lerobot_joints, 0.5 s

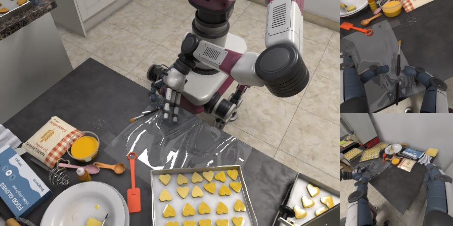R joints 142 107 68 132 -68 -45 75, 508 -318 320, 64 62 -45, 64 -75 -12, 126, tips 0 -75 145, 23 74 147, 0 74 147, -23 74 147. L joints 97 28 56 132 8 81 5, 511 58 38, 71 -20 -67, -43 -88 -19, 29, tips 0 25 129, 23 -99 132, 0 -22 130, -23 -99 132. Torso joints 124. Camera 936 420 755, -48 -34 -81, -58 82 0
{"right_j1.pos": 141.8, "right_j2.pos": 106.6, "right_j3.pos": 68.1, "right_j4.pos": 132.2, "right_j5.pos": -68.0, "right_j6.pos": -44.7, "right_j7.pos": 75.1, "right_grip.pos": 100, "right_thumb_x.pos": 0.0, "right_thumb_y.pos": -75.3, "right_thumb_z.pos": 145.1, "right_index_x.pos": 23.0, "right_index_y.pos": 73.6, "right_index_z.pos": 146.7, "right_middle_x.pos": 0.0, "right_middle_y.pos": 73.6, "right_middle_z.pos": 146.7, "right_ring_x.pos": -23.0, "right_ring_y.pos": 73.6, "right_ring_z.pos": 146.7, "left_j1.pos": 97.3, "left_j2.pos": 28.4, "left_j3.pos": 56.3, "left_j4.pos": 131.9, "left_j5.pos": 8.1, "left_j6.pos": 80.9, "left_j7.pos": 5.1, "left_grip.pos": 23, "left_thumb_x.pos": 0.0, "left_thumb_y.pos": 24.8, "left_thumb_z.pos": 128.6, "left_index_x.pos": 23.0, "left_index_y.pos": -99.4, "left_index_z.pos": 132.0, "left_middle_x.pos": 0.0, "left_middle_y.pos": -22.1, "left_middle_z.pos": 129.8, "left_ring_x.pos": -23.0, "left_ring_y.pos": -99.4, "left_ring_z.pos": 132.0, "t1.pos": 124.1}

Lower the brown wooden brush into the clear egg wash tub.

{"right_j1.pos": 141.8, "right_j2.pos": 106.6, "right_j3.pos": 68.0, "right_j4.pos": 132.2, "right_j5.pos": -67.9, "right_j6.pos": -44.6, "right_j7.pos": 75.0, "right_grip.pos": 100, "right_thumb_x.pos": 0.0, "right_thumb_y.pos": -75.3, "right_thumb_z.pos": 145.1, "right_index_x.pos": 23.0, "right_index_y.pos": 73.6, "right_index_z.pos": 146.8, "right_middle_x.pos": 0.0, "right_middle_y.pos": 73.6, "right_middle_z.pos": 146.8, "right_ring_x.pos": -23.0, "right_ring_y.pos": 73.6, "right_ring_z.pos": 146.8, "left_j1.pos": 93.8, "left_j2.pos": 28.1, "left_j3.pos": 55.2, "left_j4.pos": 128.0, "left_j5.pos": 5.2, "left_j6.pos": 78.6, "left_j7.pos": 5.2, "left_grip.pos": 14, "left_thumb_x.pos": 0.0, "left_thumb_y.pos": 19.4, "left_thumb_z.pos": 128.9, "left_index_x.pos": 23.0, "left_index_y.pos": -103.1, "left_index_z.pos": 129.4, "left_middle_x.pos": 0.0, "left_middle_y.pos": -16.5, "left_middle_z.pos": 130.5, "left_ring_x.pos": -23.0, "left_ring_y.pos": -103.1, "left_ring_z.pos": 129.4, "t1.pos": 124.3}
